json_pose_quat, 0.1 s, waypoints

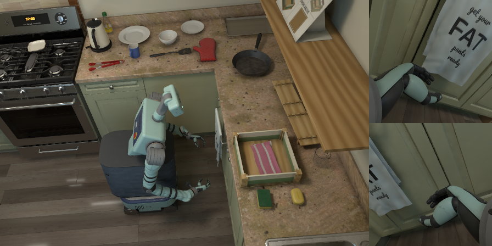R 449 -140 393, 28 92 -27, 96 -29 0, 31, tips 13 17 104, 18 61 105, 3 61 105. L 448 178 393, 29 -92 -27, -95 -30 0, 31, tips 13 -17 104, 18 -61 105, 4 -61 105. Base. Camera 378 -1320 2421, -2 65 -76, 100 -5 -7
{"right": {"position": [0.449, -0.140, 0.393], "rotation": [0.359, -0.642, -0.474, -0.484], "gripper": 0.031, "thumb": [0.013, 0.017, 0.104], "index": [0.018, 0.061, 0.105], "middle": [0.003, 0.061, 0.105]}, "left": {"position": [0.448, 0.178, 0.393], "rotation": [0.356, 0.644, -0.472, 0.486], "gripper": 0.031, "thumb": [0.013, -0.017, 0.104], "index": [0.018, -0.061, 0.105], "middle": [0.004, -0.061, 0.105]}, "base": [0.000, 0.000, 0.000]}

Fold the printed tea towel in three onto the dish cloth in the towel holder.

{"right": {"rotation": [0.361, -0.639, -0.479, -0.482], "thumb": [0.013, 0.018, 0.104], "middle": [0.004, 0.061, 0.105]}, "left": {"position": [0.447, 0.179, 0.392], "rotation": [0.355, 0.644, -0.473, 0.485], "gripper": 0.032, "middle": [0.004, -0.061, 0.106]}, "base": [0.016, 0.020, 0.000]}
